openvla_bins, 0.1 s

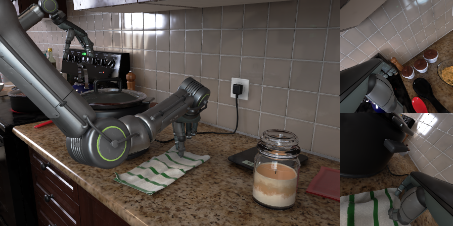R 33 122 1009, 0 96 29, -13 -29 95, 24, tips 18 27 148, 18 85 150, 7 52 88, -11 48 79, -25 46 71. L -431 -277 1405, 0 97 26, -74 17 -66, 114, tips 18 13 147, 25 -124 148, 5 -124 149, -15 -125 145, -33 -123 122. Camera 403, 0 -97 -26

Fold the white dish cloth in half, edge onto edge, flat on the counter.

128 128 128 128 128 128 54 128 128 128 128 128 128 128 128 128 128 128 128 128 128 128 128 128 128 128 128 128 255 128 128 128 128 128 128 128 128 128 128 128 128 128 128 128
